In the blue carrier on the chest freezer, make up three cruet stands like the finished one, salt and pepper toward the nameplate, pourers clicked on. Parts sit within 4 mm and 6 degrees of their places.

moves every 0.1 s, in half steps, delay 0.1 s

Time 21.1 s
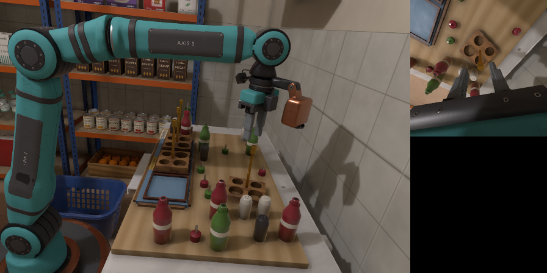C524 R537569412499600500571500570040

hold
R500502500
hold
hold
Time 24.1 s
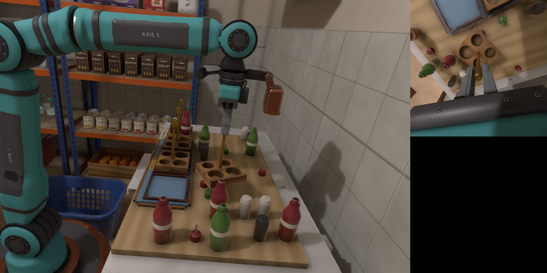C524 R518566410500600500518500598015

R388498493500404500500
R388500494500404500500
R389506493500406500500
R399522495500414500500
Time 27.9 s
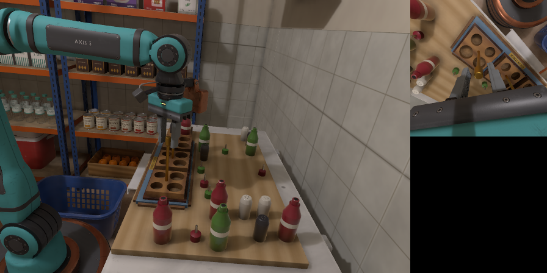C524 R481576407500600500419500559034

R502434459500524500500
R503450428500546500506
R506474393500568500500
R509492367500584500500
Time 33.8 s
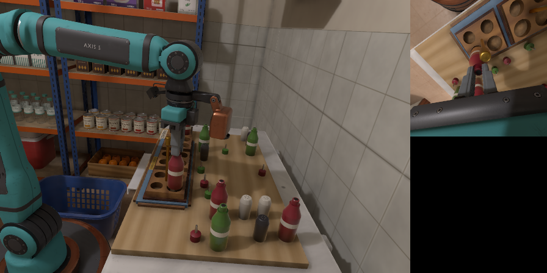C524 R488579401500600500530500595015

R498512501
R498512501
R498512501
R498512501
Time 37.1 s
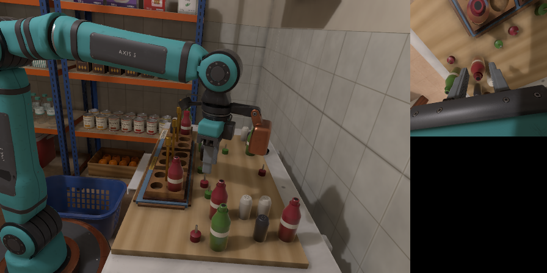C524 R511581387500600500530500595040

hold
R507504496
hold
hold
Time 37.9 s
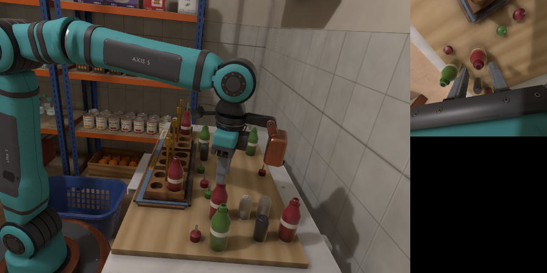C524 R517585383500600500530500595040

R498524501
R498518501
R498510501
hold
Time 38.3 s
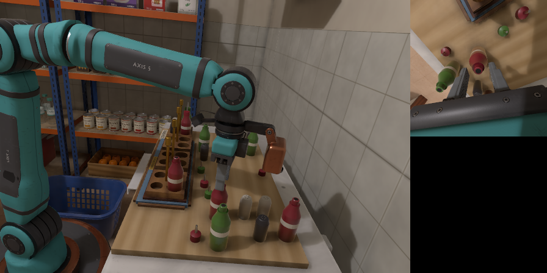C524 R517589383500600500530500595040

hold
R498498501500500500469
hold
hold
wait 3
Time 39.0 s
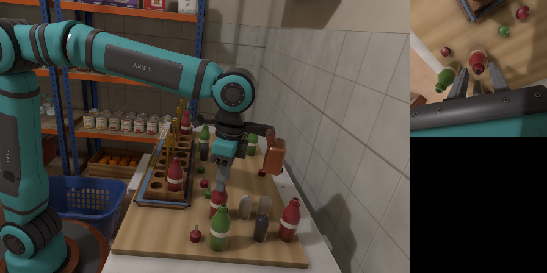C524 R517590383500600500530500595036

hold
hold
R498498501500500500493
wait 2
R496484508
R493466517
R483436545
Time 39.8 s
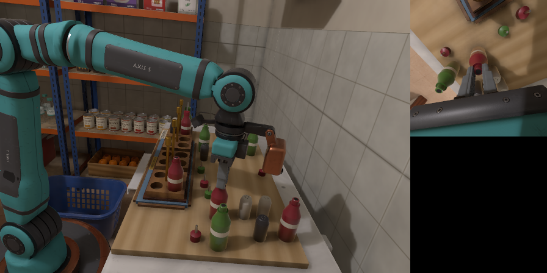C524 R517589383500600500530500595015

R473416575
R461418611
R454432634
R450460648
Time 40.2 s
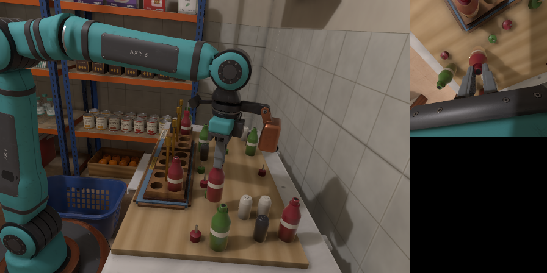C524 R514578393500600500530500595015

R448480655
R446492655
R446496655
R446498655
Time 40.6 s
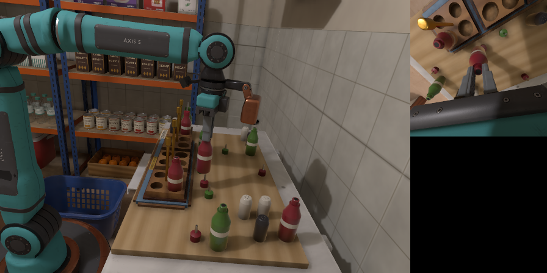C524 R507574414500600499530501595015

R446498655
R446500655
R448500655
R449506646
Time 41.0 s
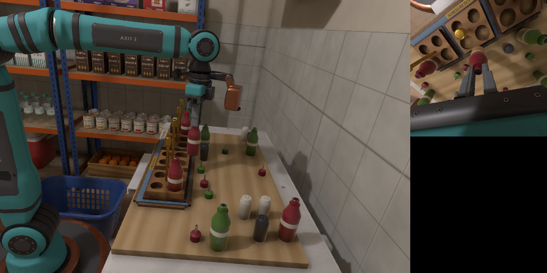C524 R499574439500600499530501595015

R455514631
R465524597
R478528563
R489522531
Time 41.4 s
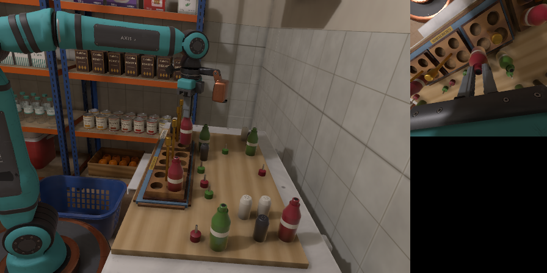C524 R490576464500600499530500595015

R493512513
hold
hold
hold
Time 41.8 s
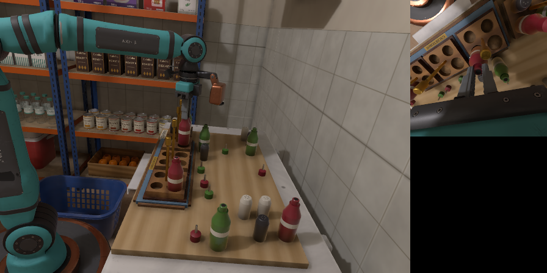C524 R489579468500600500530500595015

hold
hold
hold
R499496496
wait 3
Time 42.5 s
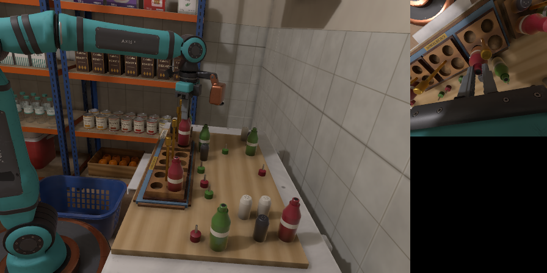C524 R489579468500600500530500595015

R497498499
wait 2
R497500499
R498504501
R500508500
R500510500
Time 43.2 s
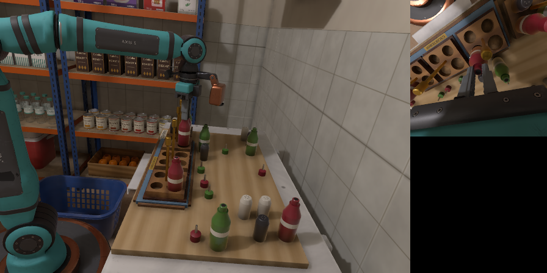C524 R489579468500600500530500595015

R497510499
R497510499
R497510499
R497510499
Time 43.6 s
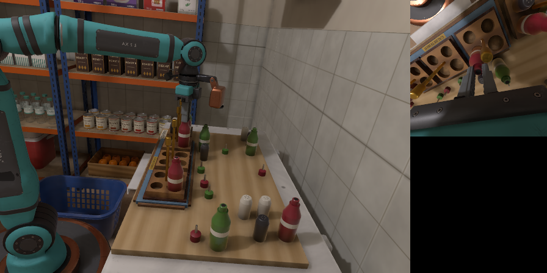C524 R489582468500600500530500595015

R497510499
R497510499
R497510499
R497512499
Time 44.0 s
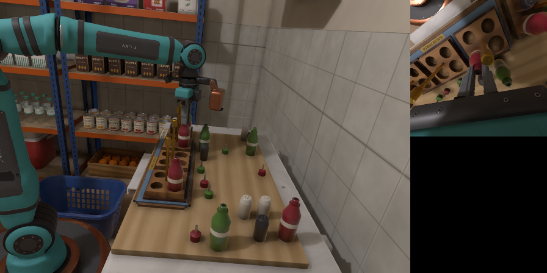C524 R489584468500600500530500595015

R497510499
hold
hold
R499500498500500500515
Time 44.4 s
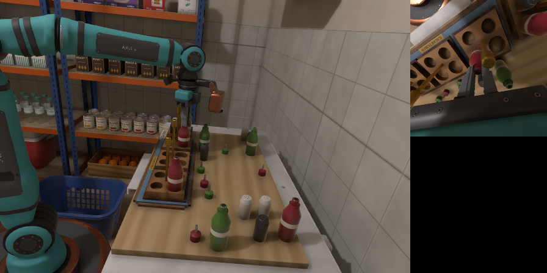C524 R489585468500600500530500595015

hold
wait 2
R498496501
R500484500
R505470503500496500500
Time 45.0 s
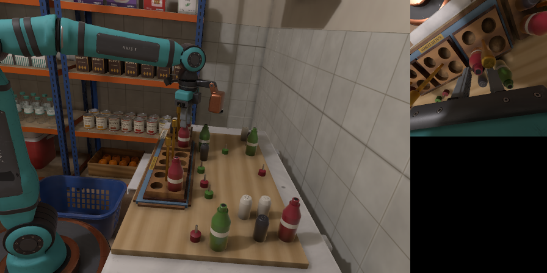C524 R489586468500600500530500595030

R527458512500488500500
R552458526500478500510
R583476540499468498500
R597498547500462500500
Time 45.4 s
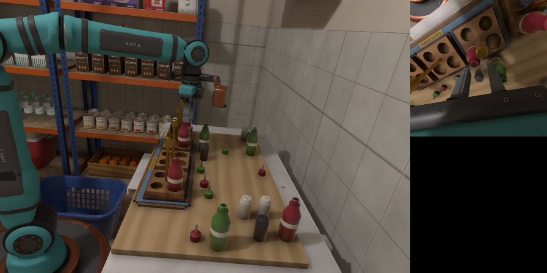C524 R493580470500600500525500597040

R582518540500466500500
R557528528500476500500
hold
R510510503
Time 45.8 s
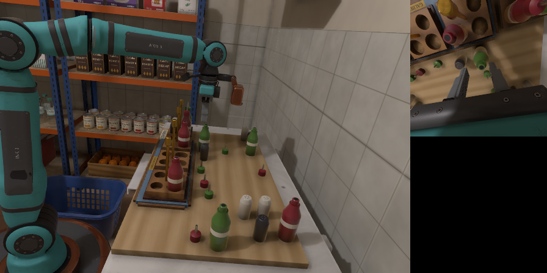C524 R507582476500600500506500600040

hold
hold
hold
hold
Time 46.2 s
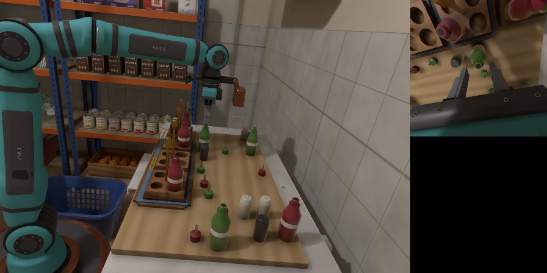C524 R508584477500600500504500600040

R496504498
R496514498
R496522498
R498526498
R498522498
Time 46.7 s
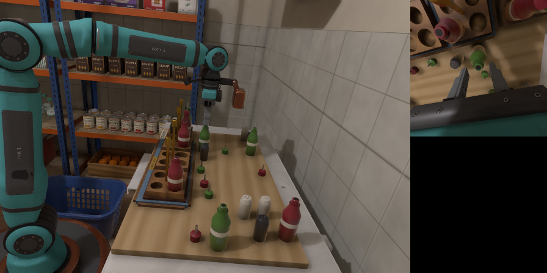C524 R508585477500600500504500600040

R498516500
R498508500
hold
R498500498
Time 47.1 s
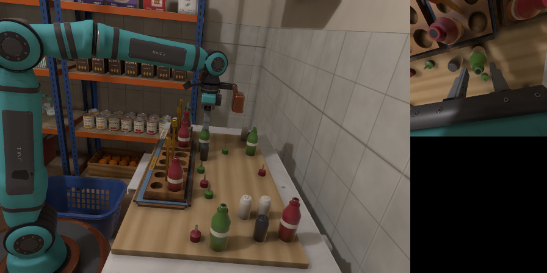C524 R508589477500600500504500600040

R498498498500500500469
hold
hold
hold
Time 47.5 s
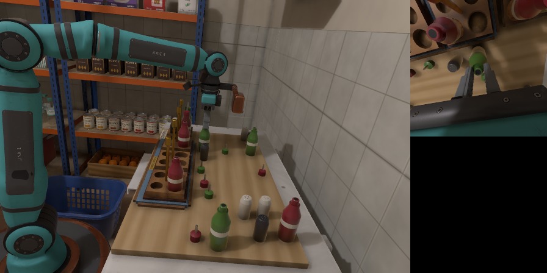C524 R508589477500600500504500600015

hold
R498498498500500500493
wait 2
R498484498
R496468496
R491438488500496500500
R485412479500494498500
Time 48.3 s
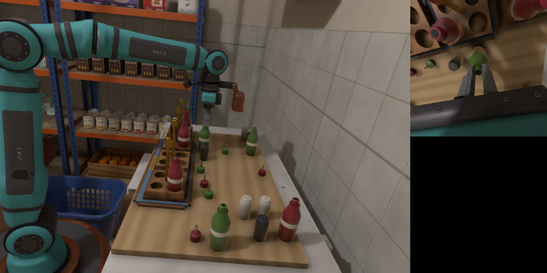C524 R508588477500600500504500600015

R475388463500490498500
R467376453500488500500
R461378445500486500500
R460390442500486500500
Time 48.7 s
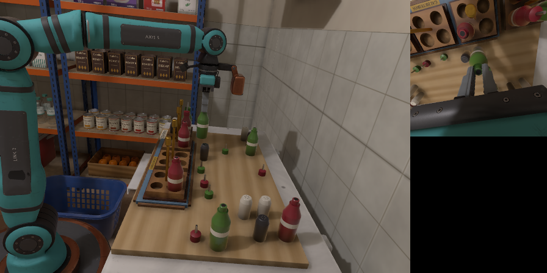C524 R504570472500600500499500600015

R459416441500486500500
R459444440500486500500
R458482439500484500500
R457516440500484500500
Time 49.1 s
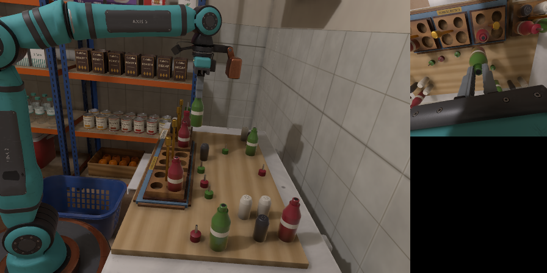C524 R499557463500600500492500600015

R458550441500484500500
R459574442500486500500
R465588450500488500500
R471590458500490500500
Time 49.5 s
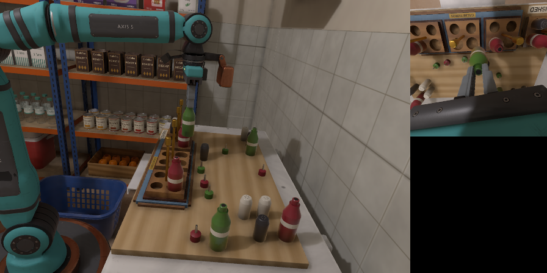C524 R491565453500600500482500598015

R481574474
R489552485500496500500
R493528494
hold
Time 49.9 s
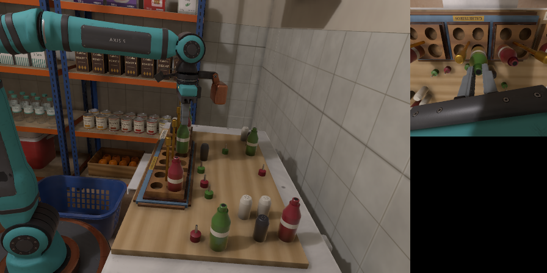C524 R489577448500600500478500598015

hold
R498498500
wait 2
R498498500
R500504500
R500508500
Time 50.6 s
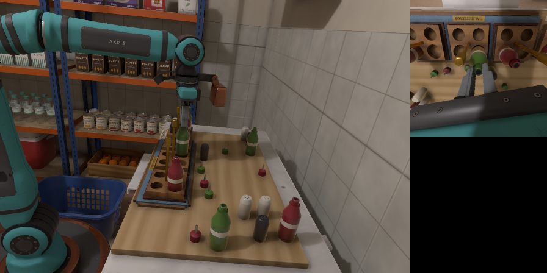C524 R489578448500600500478500598015

R500510500
R498510500
R496510499
R496512499
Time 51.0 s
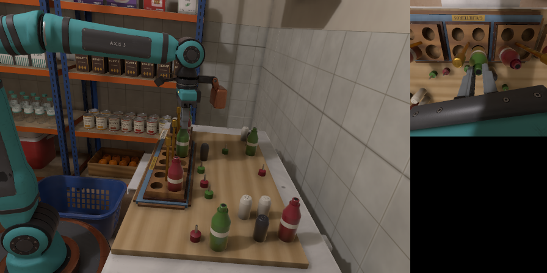C524 R489580448500600500478500598015

R498512500
R498512500
R498512500
R498512500
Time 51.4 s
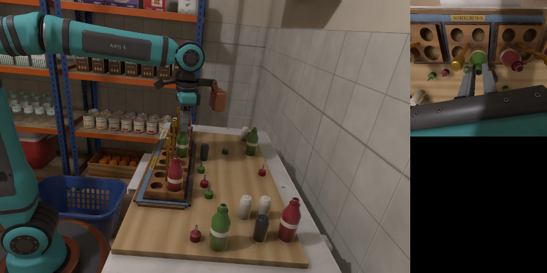C524 R489583448500600500478500598015

R498510500
R498508500
hold
hold
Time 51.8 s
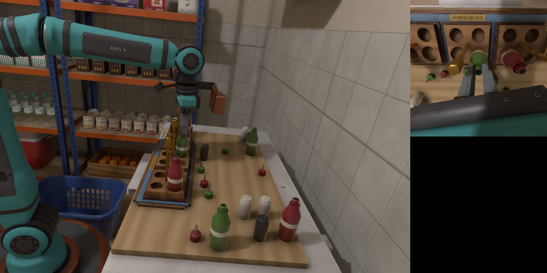C524 R489585448500600500478500598015

hold
R498500500500500500515
hold
hold
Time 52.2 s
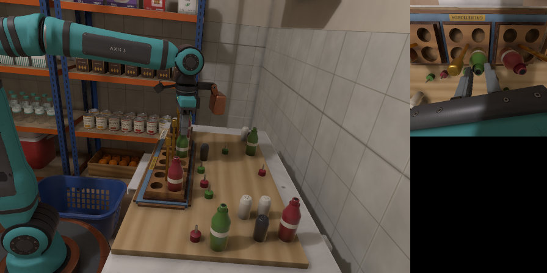C524 R489585448500600500478500598030

hold
R498492498
R499480494
R505458477
R513434450
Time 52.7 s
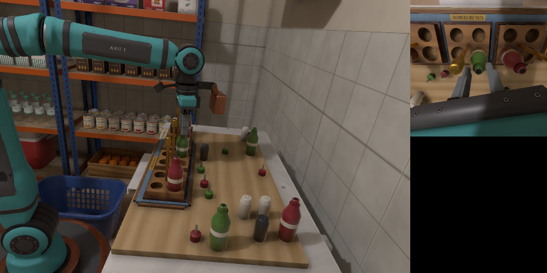C524 R489584448500600500478500598030

R525424415
R534432387
R540452368
R542472358
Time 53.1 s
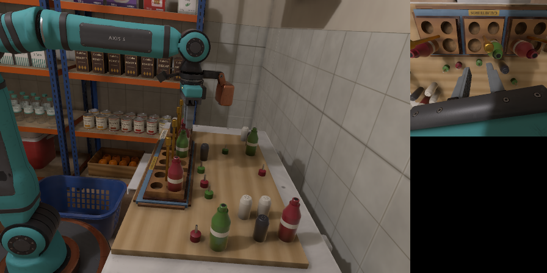C524 R493573435500600501478499598030

R543486354498500500510
R542494352
R544498352
R544500352
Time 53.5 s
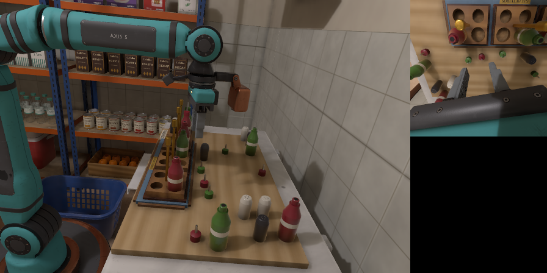C524 R501571411500600501478499598040

R544500352
R543500352
R543506352
R543516352
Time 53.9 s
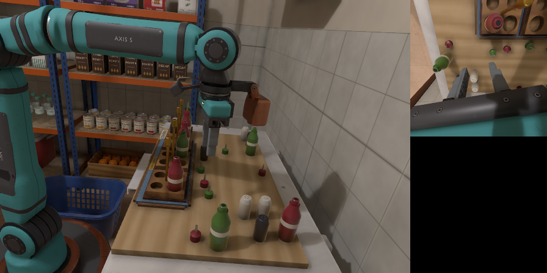C524 R508571387500600501478499598040

R541536362
R536556377
R527564408
R517556442
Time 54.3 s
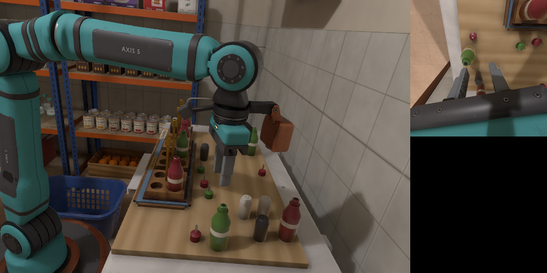C524 R514575368500600501478499598040

R507538471
hold
hold
hold
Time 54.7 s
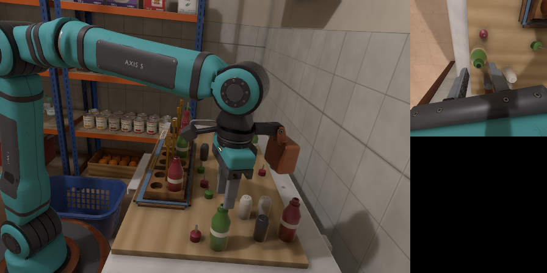C524 R516583360500600500478500598040

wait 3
R499496504
hold
R499496504
hold
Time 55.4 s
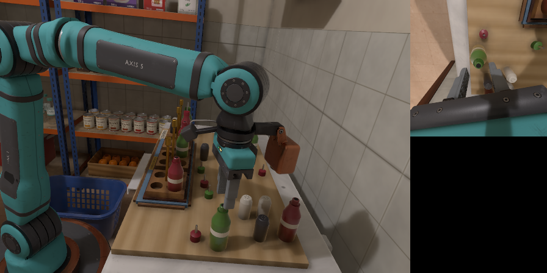C524 R516583360500600500478500598040

hold
R497506503
R497514503
R497522503
R498526502
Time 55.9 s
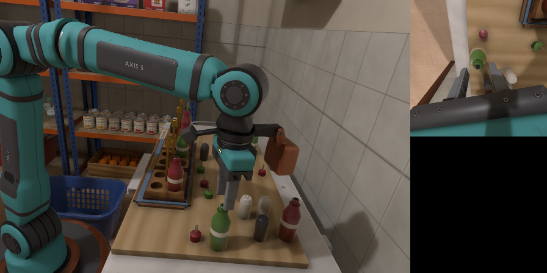C524 R516585360500600500478500598040

R498524502
R498518502
R498510502
hold
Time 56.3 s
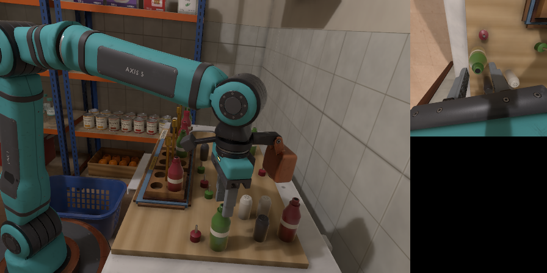C524 R516588360500600500478500598040

hold
R498498502500500500469
hold
hold
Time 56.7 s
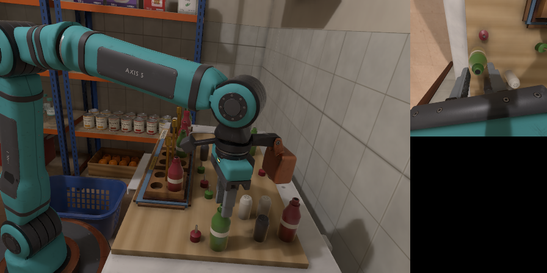C524 R516589360500600500478500598034

hold
hold
R498496502500500500493
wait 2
R498484502
R497466503
R493436515
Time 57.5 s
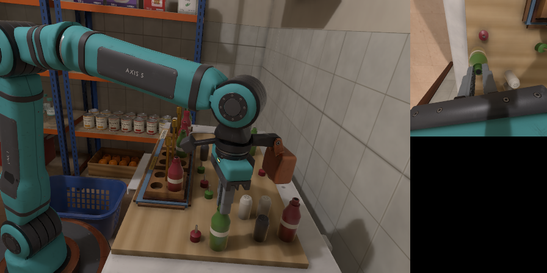C524 R516589360500600500478500598015

R485408531
R468386558
R454376584
R446372603
